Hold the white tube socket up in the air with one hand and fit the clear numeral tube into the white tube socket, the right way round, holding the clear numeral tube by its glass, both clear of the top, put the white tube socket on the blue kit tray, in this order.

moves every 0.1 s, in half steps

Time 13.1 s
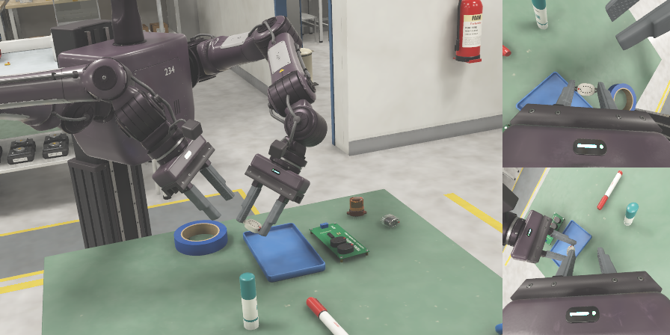C522 R479616497560580499455532417042e363561504 L490633510446579470422466552043e510564610

R527498530500498464500 L522474515519472518500
R525498531498500466500 L521474517519472518500
R523496533498500466500 L520474515519474518500
R523496533497498464500 L521474517519474518500
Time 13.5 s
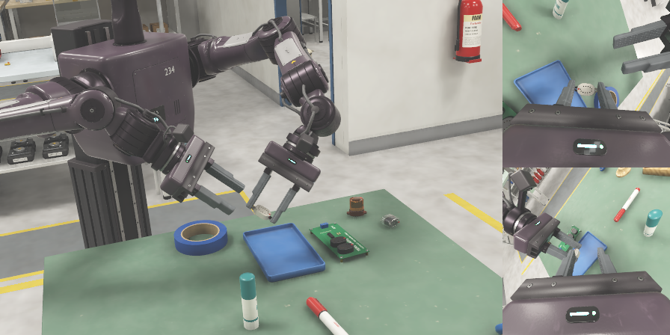C522 R485616503579562499466543416042e356578504 L495628512441575469419448528043e512565612

R525496531497498464500 L521474517521474517500
R523496533498500466500 L521474514521474517500
R522496531498500466500 L521474514521476517500
R522494531498500463500 L521476517522476518500e497496500
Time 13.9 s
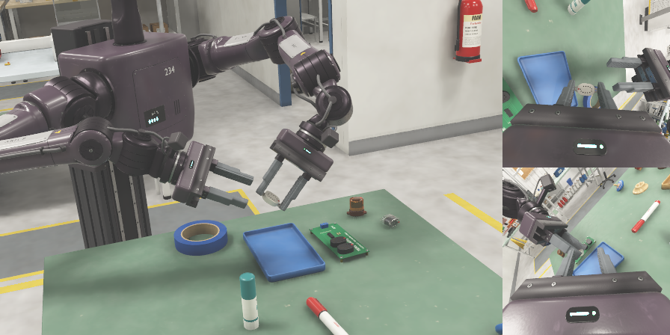C522 R491615509592539499479549415042e351592508 L499623515438572469424435503043e513565613

R521494532498500463500e495514507 L521476517522476518500e497496500
R518494532498500466500e505490493 L521474517521476517500e495500494
R516494526496500470500e513496490 L517476515520478515500
R512494521497500474500 L514482512517482512500
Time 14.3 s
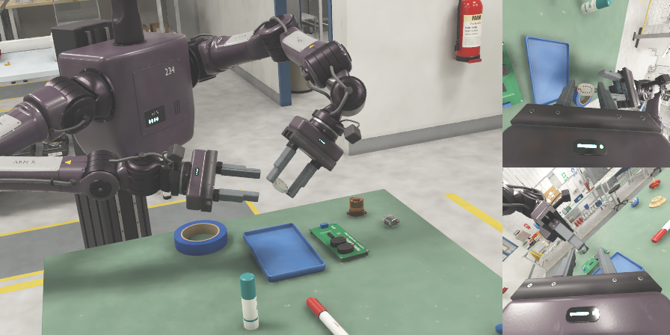C522 R495615516599515499491552415042e351594508 L504617518434569469434428479043e513564614

R512494521499500473500 L513482510517484512500
R514496527499498470500 L516478513520480515500
R515494529498500468500 L517476515521480517500
R514494527497500474500 L515480516517484515500
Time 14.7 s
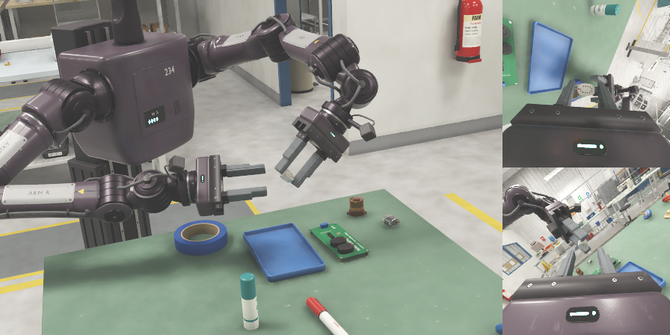C522 R498614520600493499503552414042e354614513 L508613519431566469447425460043e511563612

R508496519498500481500 L510486513512488508500
R503498510 L505494506507492505500
R499500506500500497500 L498498504501498502500
hold
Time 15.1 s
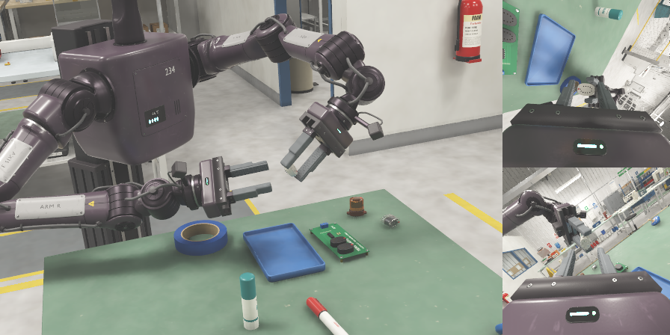C522 R500613523599484499507551414042e355621517 L510612520430564469453426452043e511563611

L499498506
hold
R500498503
R498496504
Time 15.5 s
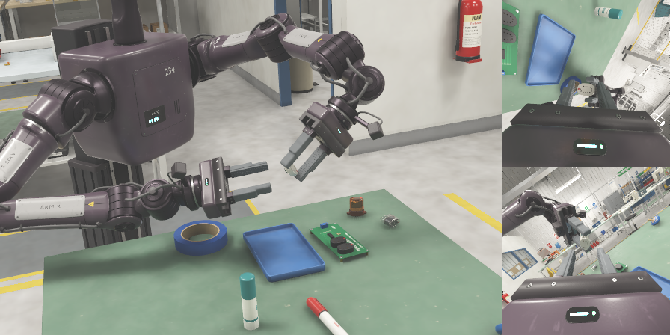C522 R500613523599484499507551414042e355621517 L510611521430564469453426453043e511563612

hold
R498498504
hold
hold
R515496503
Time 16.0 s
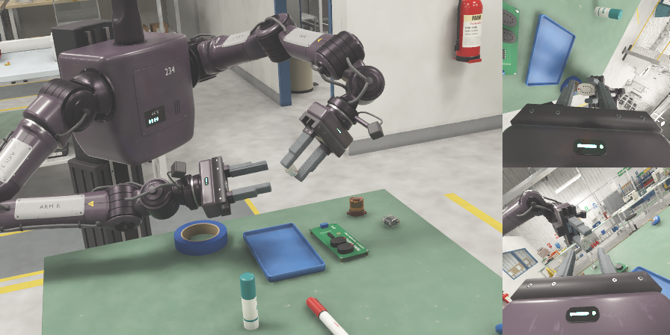C522 R500613523599484499507551414042e355621517 L510611521430564469453426453043e511563612

R531494503
R541492500
R544492501498498501500
R535492503
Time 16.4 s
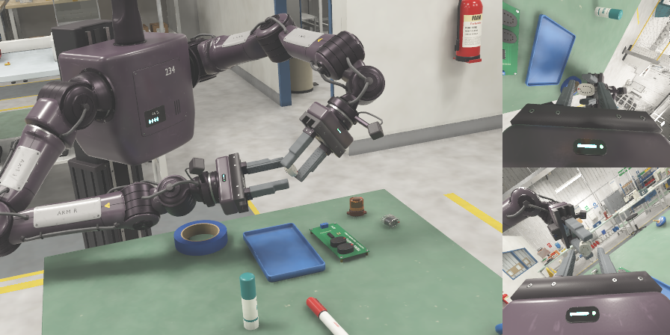C522 R509612523599485500508550414042e364628517 L510612521430564469453426453043e511563612

R522494505
R509496505
hold
R498498501
R498498501500500500460
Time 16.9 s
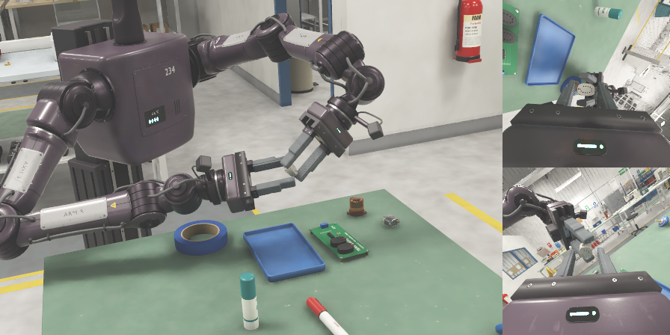C522 R511611523599485500508550414042e367630517 L510611521430564469453426453043e511563612

R500498503500500500460
R500498503499500498460
hold
R500500503500500500500
R500498503500500500471
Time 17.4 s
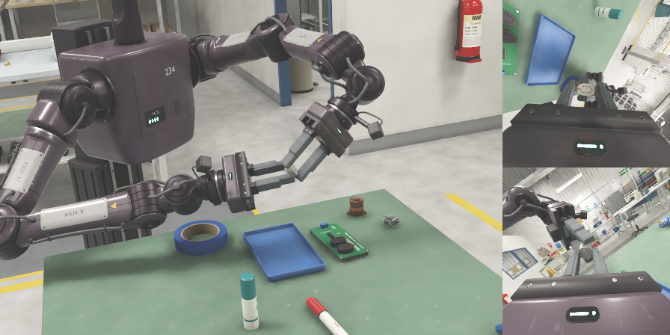C522 R511611523599484500508550414022e367630517 L510611521430564469453426453043e511563612

hold
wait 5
L497498505500500500513
hold
R500500503
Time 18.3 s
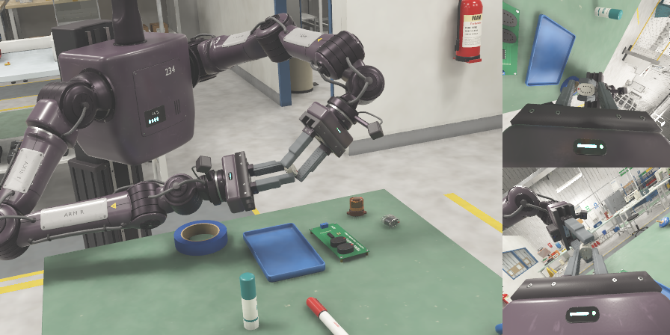C522 R511611523599484500508550414022e367630517 L510611521430564469453426453051e511563612

hold
hold
hold
L505494506
L514484512
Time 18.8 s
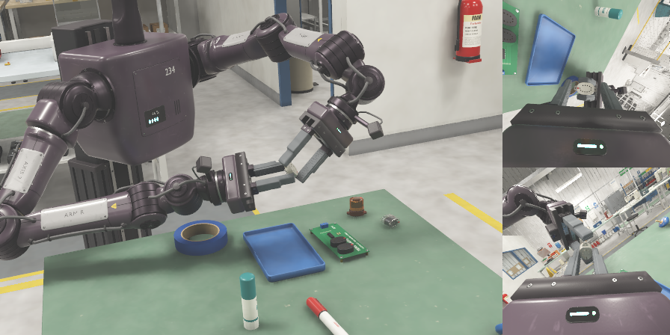C522 R511612523599484500508550414022e367630517 L510611521430564469453426452056e511563612

L529480518500500497500
L544480523502500493500
L552498527503500485500
L554524529503500475500
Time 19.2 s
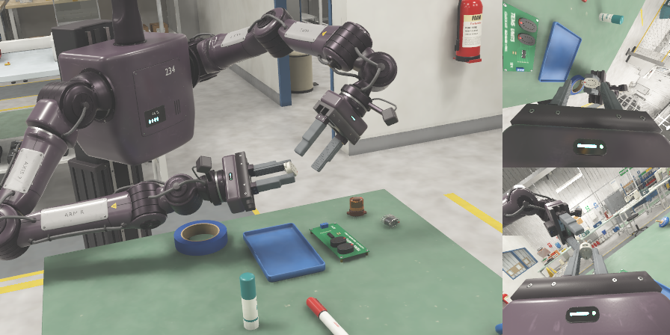C522 R511611523599484500508550414022e367630517 L519608525434569470448429451056e510559612

L558544531505500468494
L559552532505500465500
L558552531505500465500
L559552529508502465500
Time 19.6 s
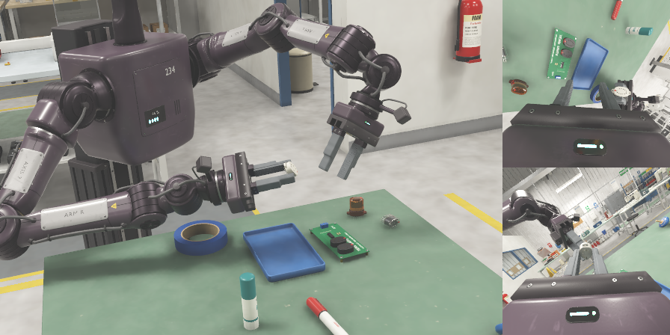C522 R511611523599484500508550414022e367630517 L532619531453584473433446449050e511557615

L561552531508502465500
L561552531507502464500
L562550533508500465500
L561548531508500465500
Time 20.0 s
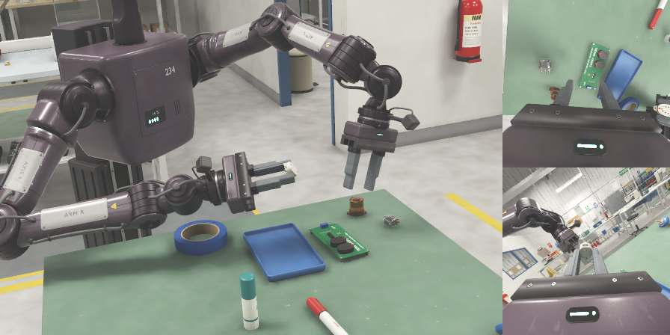C522 R511611523599484500508550414022e367630517 L546631537476595480421469447050e512557616

L561548531508502465500
L559548529510502464500
L552542527509502470500e503526490
L535530521505502478500e505530491
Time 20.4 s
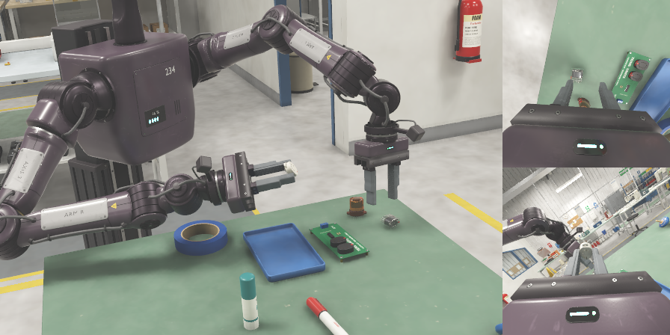C522 R511611523599484500508550414022e367630517 L559641543500599487415493447050e513560616

L521516514504500486500e502524493
L510506510e498516491
L502500506500500497500e497514490
L498500504e498510494
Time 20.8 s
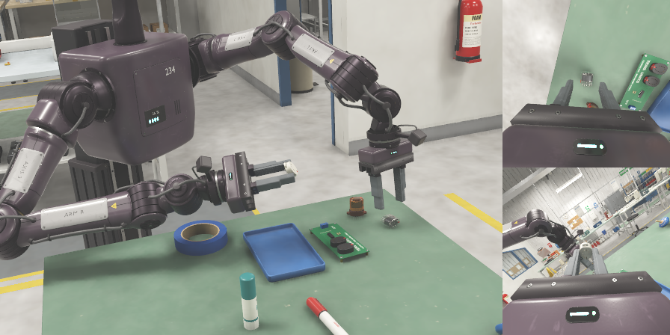C522 R511611523599484500508550414022e367630517 L562643544507599489415500447050e514562615

hold
hold
hold
L498512501
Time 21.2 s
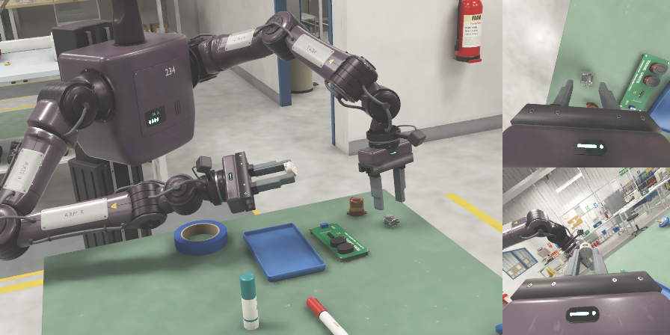C522 R511611523599484500508550414022e367631517 L562644544507599489415500447050e514563615

L499526498e498534484
L499538498500498500500
L499540498
L500532500
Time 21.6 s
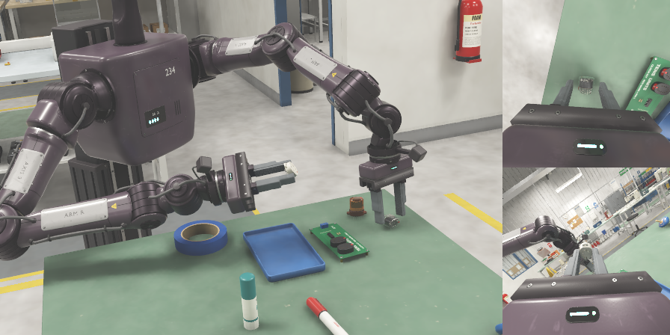C522 R511612523599484500508550414022e367631517 L562652543507599489416500447050e514569613

L500520500
hold
L497502505
L497498505500500500460
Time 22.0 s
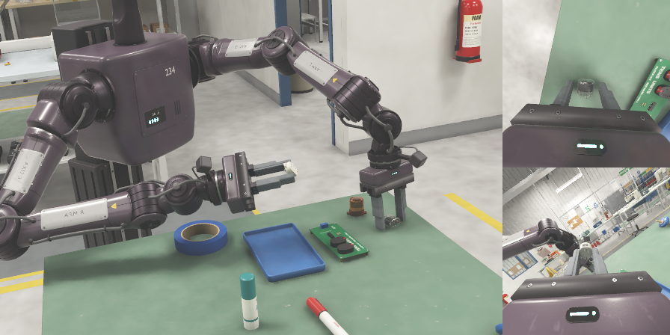C522 R511611523599484500508550414022e367631517 L563654543507599489416500447050e514571612

L498498504500500500460
L498498504500500500460
L498500504500500500460
L498498504500500500466
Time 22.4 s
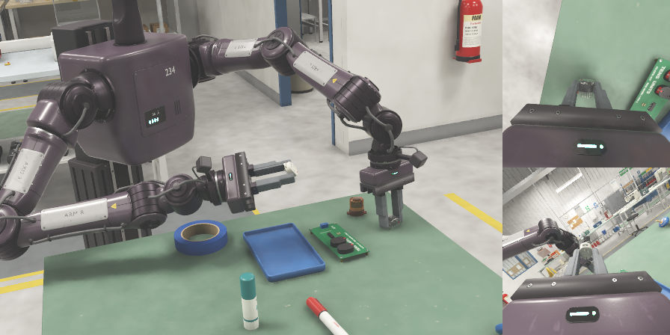C522 R511611523599484500508550414022e367631517 L563654542507599489415500447030e513571612

hold
hold
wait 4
L498500507
hold
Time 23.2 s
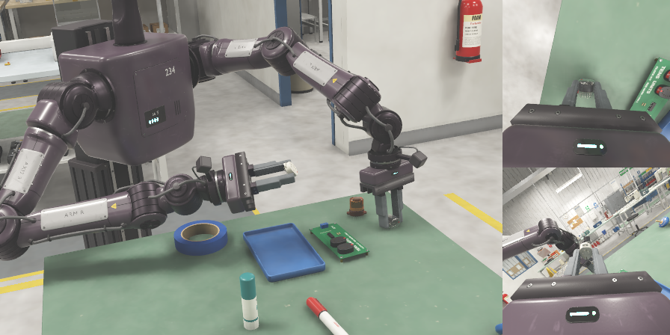C522 R511611523599484500508550414022e367631517 L563654543507599489415500447030e513571612

hold
hold
R496496501500502500500 L497482505
R492492496500504497500 L495462504497500500500
R485488494499504493500 L485442497493500501500
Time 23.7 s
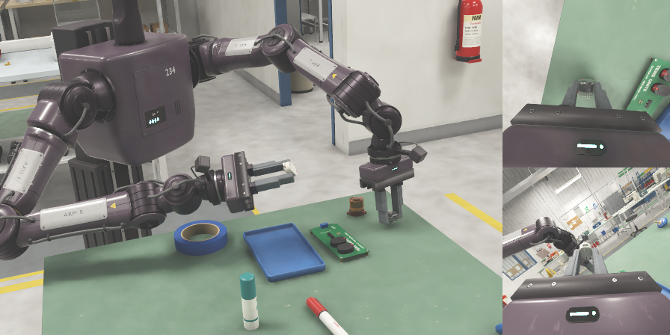C522 R511611522599483498507550414022e367630517 L562650542507599489415500447030e514568613

R481486492500506490500e491498505 L471434490487498500500
R477482487501510489500 L452432475477496500500
R473480486502510486500 L434434463469496499500
R472478484500510484500 L425436457464496500500e530476563
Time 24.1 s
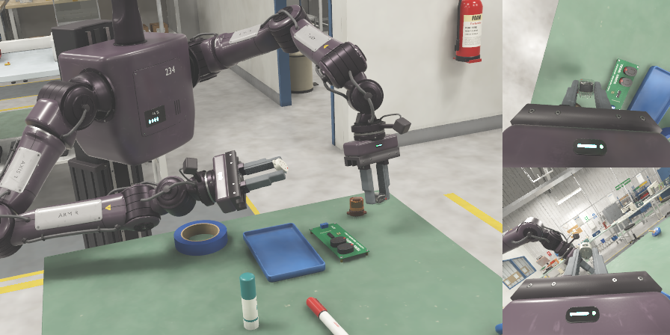C522 R506608519597475492506550414022e363630519 L553636536508596473417492445030e520559625

R473480483502512486500 L423434454463496502500e524484555
R472480481502512486500 L424434453463496502500e519494546
R471480482499512486500 L425434455464496503500e515500534
R472478484499510486500 L427434456463496504500e512504528
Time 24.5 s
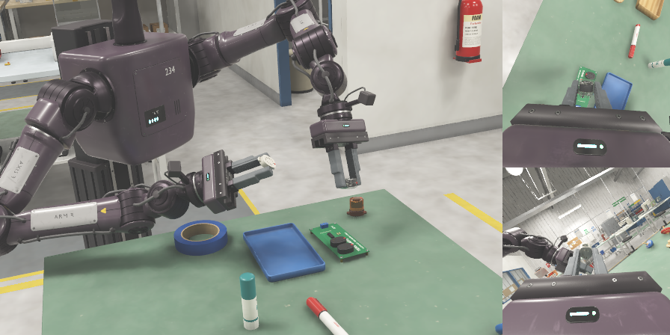C522 R500603515592465484504550414022e360631522 L536622526509585449419477447030e524557636

R472478484502510486500 L425434457463496504500e510504523
R474482487501510489500 L425434457464496503500
R478486489500508490500 L425434457464498503500
R487490493501506492500 L425434457464498503500
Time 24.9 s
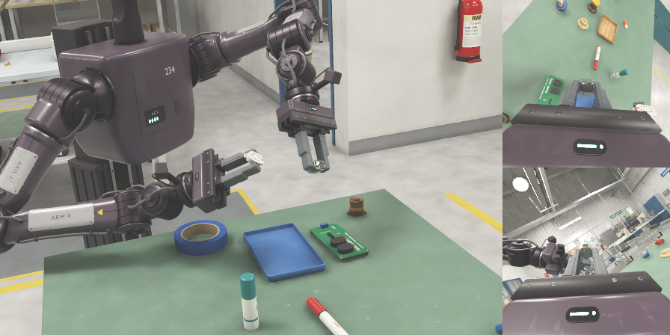C522 R494600511588457478503551414022e358632525 L520608515510568427421461453030e525558640

R492492496501504494500 L425432457463498504500e499506493
L426434459463498504500e497504487
R497496502 L430438464467498503500e495506481
L443460479476500502500
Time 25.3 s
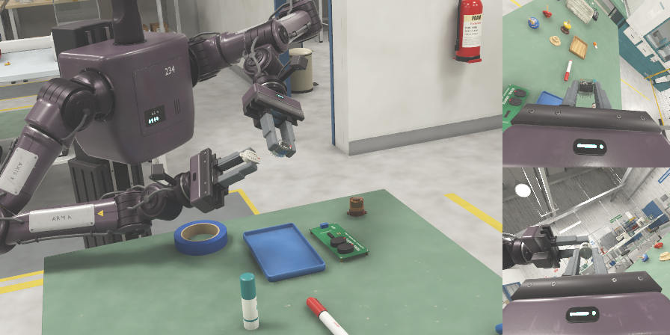C522 R493599510586455476503551414022e358633526 L504593505510547412423448464030e525558637

L458484495486500501500e503520490
L475500504493500501500e506526495
L488506507e507524499
L495504507
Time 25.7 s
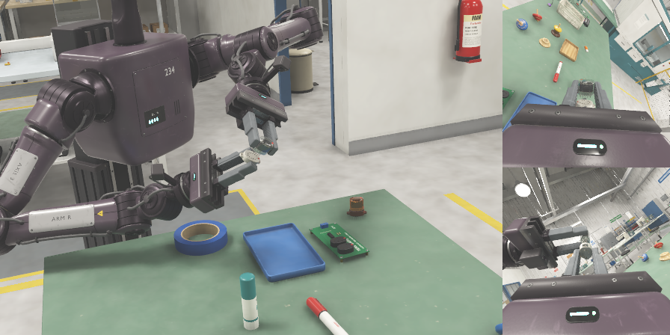C522 R493599510586455476503551414022e358633526 L498592505510541409423445467030e526562636

hold
hold
L500500503
hold
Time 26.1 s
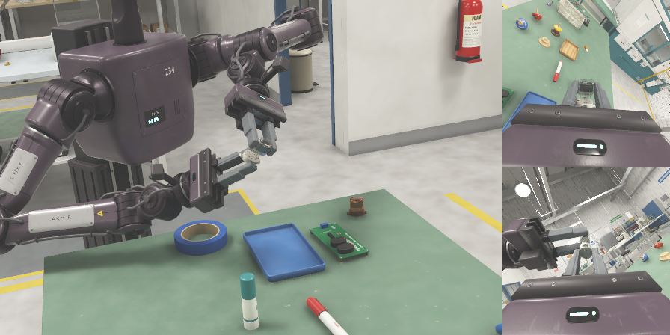C522 R493599510586455476503551414022e358633526 L498593505510541409423445467030e526563636

L501500502
hold
R500498503
L500498503
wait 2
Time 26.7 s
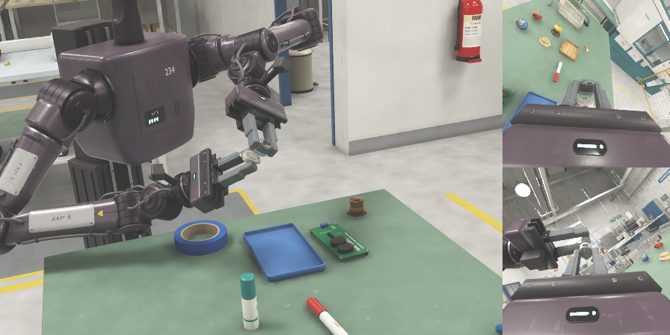C522 R493599510586455476503551414022e358633526 L498593504510541409423446467030e526563635

L498500504498500501500
L497502505
L495502507
L495502507
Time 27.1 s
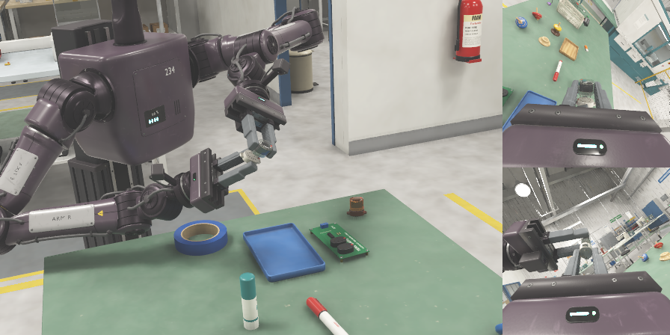C522 R493599510586455476503551414022e358633526 L497594505509541409423445467030e526563636

L494502505
L494502505
L495502507
L497502505
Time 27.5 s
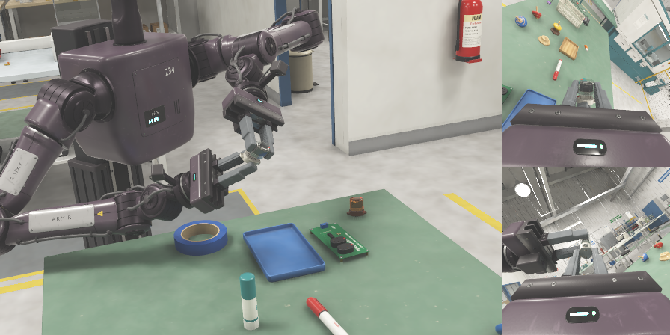C522 R493599510586455476503551414022e358633526 L496594505509540409423445468030e526564636

L498500507
L498498507
L499500506
L501504504
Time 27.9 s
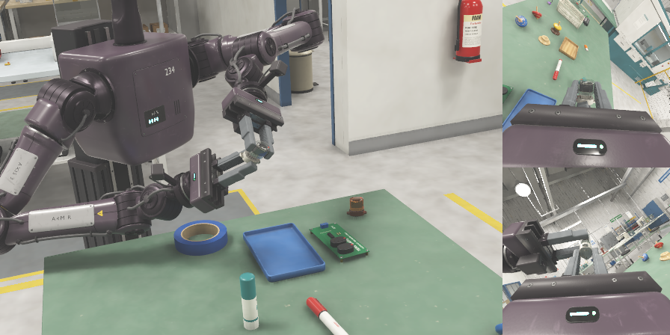C522 R493599510586455476503551414022e358633526 L496595506509540409423445468030e526564636

L500504503
L498504501
L497502500
L496500501
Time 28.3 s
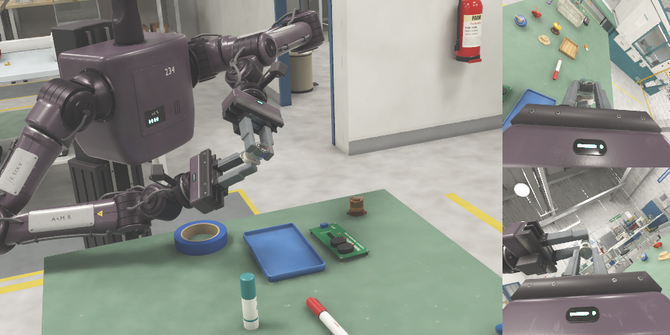C522 R493599510586456476502551414022e358633526 L496595505509540409423445468030e526564636

L494500505
L493500508
L495502507
L495506507
